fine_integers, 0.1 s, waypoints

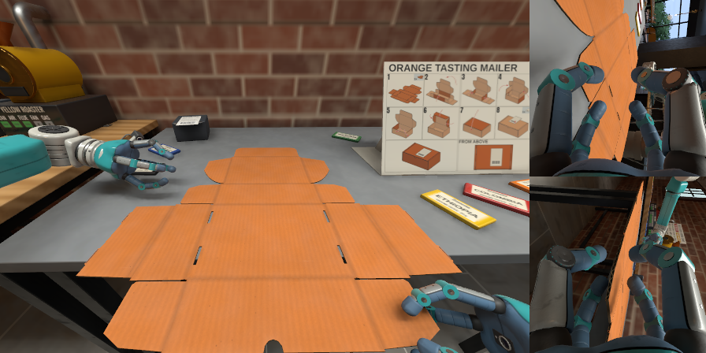R 238 -176 785, 17 96 -21, 70 4 72, 34, tips 0 -24 123, 24 0 123, 0 24 123, -24 0 123. L 505 223 846, -2 -97 -25, 55 -22 81, 40, tips 0 27 123, 27 0 123, 0 -27 123, -26 0 123. Base. Head 0 33. Camera 166 0 1045, 84 0 -54, 0 -100 0
23809,-17636,78452,-9763,-19715,-17026,3414,0,-2402,12309,2357,0,12279,0,2352,12278,-2373,0,12295,50550,22272,84556,17672,5127,-4251,3992,0,2669,12347,2680,0,12328,0,-2663,12329,-2646,0,12321,0,0,0,11,5743

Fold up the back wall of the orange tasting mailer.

23816,-14950,78416,-9820,-19687,-16946,3407,0,-2464,12324,2389,0,12290,0,2385,12289,-2333,0,12255,50506,22276,84584,17697,5124,-4218,3971,0,2664,12351,2715,0,12338,0,-2698,12338,-2742,0,12324,-75,-1,0,-15,5742
